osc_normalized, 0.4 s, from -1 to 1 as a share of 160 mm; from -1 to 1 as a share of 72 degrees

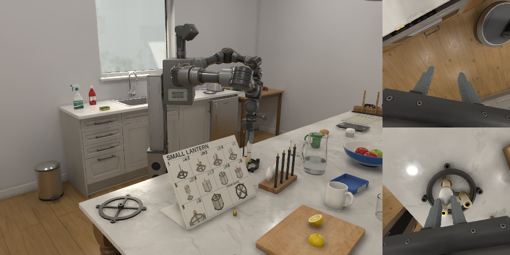R 472 -267 145, -1 0 -100, 47 -88 -1, 19. L 589 402 271, 0 0 -100, -99 -13 0, 50. Base. Camera 239 -1911 683, -6 96 -27, 100 6 0

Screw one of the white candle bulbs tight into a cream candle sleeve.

[-0.003, -0.003, -0.002, -0.003, -0.002, -0.659, 0.76, 0.000, 0.000, 0.000, 0.000, 0.000, 0.000, 0.10, 0.000, 0.000, 0.000]
